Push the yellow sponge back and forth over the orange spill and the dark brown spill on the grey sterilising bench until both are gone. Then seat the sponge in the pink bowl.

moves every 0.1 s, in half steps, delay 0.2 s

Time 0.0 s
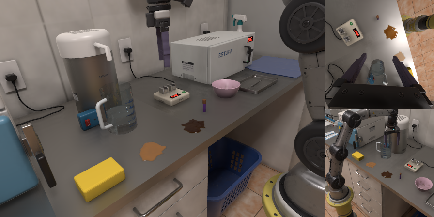C527 R497541415501600501517501401080e538471355

hold
R500500500500520500500
R500500500500554500500
R500500500500574500500
R500500500502578500500
R500500500502578500500
R500500500500580502500
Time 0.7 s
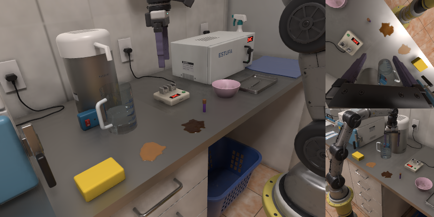C527 R497541415501600501461502408080e538471355

R500500500500580502500
R500500500500578500500
R497504493500562502500
R491508484497536504500
R483514471493524505500
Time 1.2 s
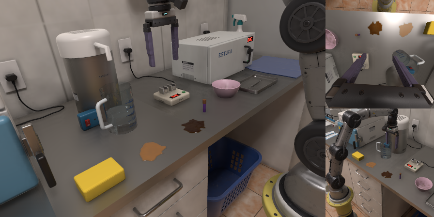C527 R497541414500600500413500451080e538471354

R475522457488526508500
R471526448486530512500
R469528446486532512500
R469528446486534510500
R469526448486534510500
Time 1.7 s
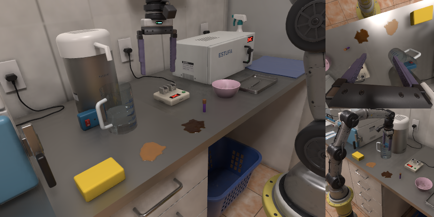C527 R491547403491599491404489474080e539470351

R469526448484532509500
R467526445482532509500
R469526446482532509500
R469526448482532507500
R469526448481532507500
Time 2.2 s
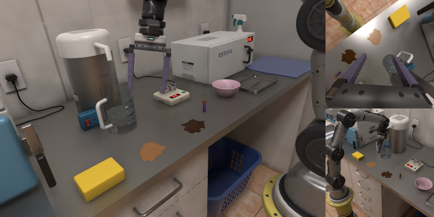C527 R482555388479596481402480507080e539469347

R469526446479532506500
R469526446479530504500
R469526446479530504500
R471524448477530504500
R471524448477530504500
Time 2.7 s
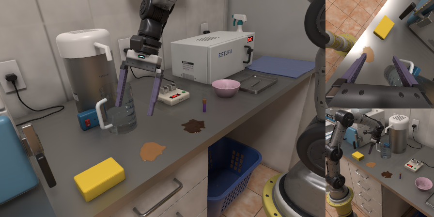C527 R473562373468590471410480540080e538470345

R469526448475528504500
R469526446475528502500
R471526448475528502500
R471524448475528502500
R475520457478522500500
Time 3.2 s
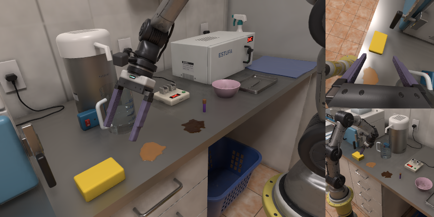C527 R465569358456582462426491566080e534472345

R481514468484516501500
R491508484492510501500
R497502493
hold
hold
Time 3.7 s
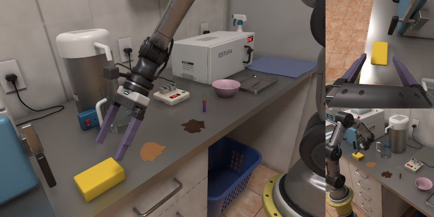C527 R461572351451577458435500576080e532473344

R498502500
R493514495
R486532489
R478554484
R471568479
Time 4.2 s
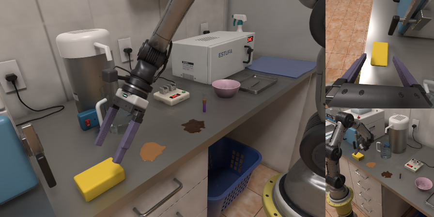C527 R459576350451577458435500576080e529475345

R473556479
R480536484
R491516492
hold
R500500500
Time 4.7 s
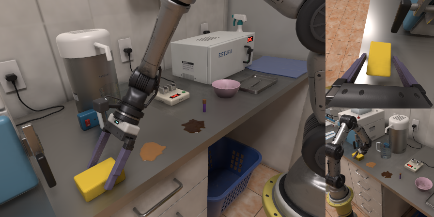C527 R454588345451577458435500576080e520482347

R500500500498500500465
hold
hold
hold
R500500500500500500496
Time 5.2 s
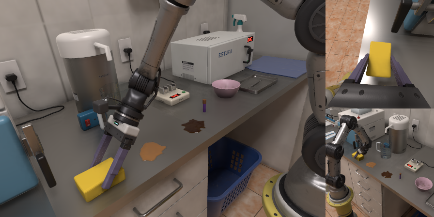C527 R453588345451576458435501576047e520482348

hold
hold
hold
R504490503500504500500
R508478510500508500500
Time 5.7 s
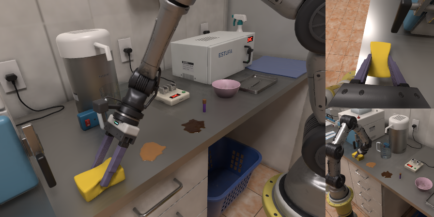C527 R453588345451576458435501576045e520482348

R519472520502518500500
R529476530500526500500
R536488537500530500500
R538502537500530500500
R536506537500530500500
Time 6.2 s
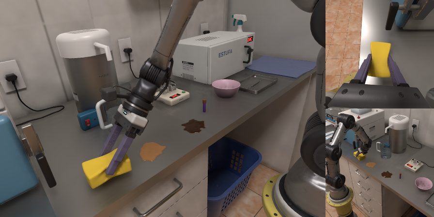C527 R460583352444576468450500587045e529477345

R536506537500532500500
R538506537500532500500
R534506535500528498500
R526506527500520498500
R517504517500514500500
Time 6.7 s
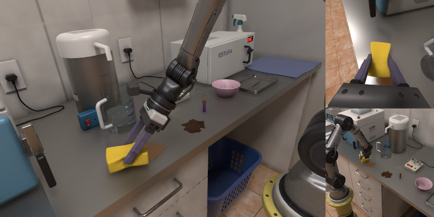C527 R470584362437576485477500597045e538475343

hold
hold
R500500500
hold
R502502500500502500500
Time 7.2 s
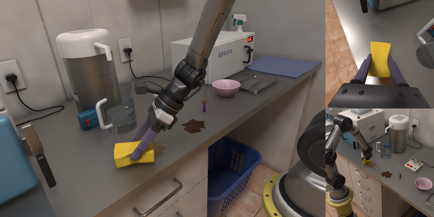C527 R472585364436576489483500599045e539475343

R505512505500506500500
R514520513502510500500
R528520527502514500500
R544516538500518500500
R556512549500522498500
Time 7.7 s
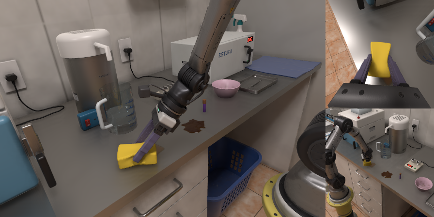C527 R475588367435576494490500600045e540477344

R562508552500522498500
R553506542500518498500
R534506526500512498500
R505504505
R478504484
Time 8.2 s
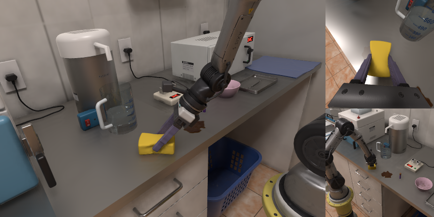C527 R488589378435576505507500600045e547477346

R449504465
R433504454
R441504457
R459504470
R491504494
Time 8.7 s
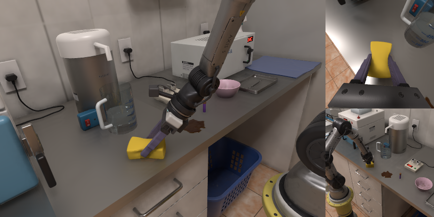C527 R476589370436576506508499600045e542478340

R521504518
R550504541
R569502555498502500500
R573492558500512498500
R570482553500524498500
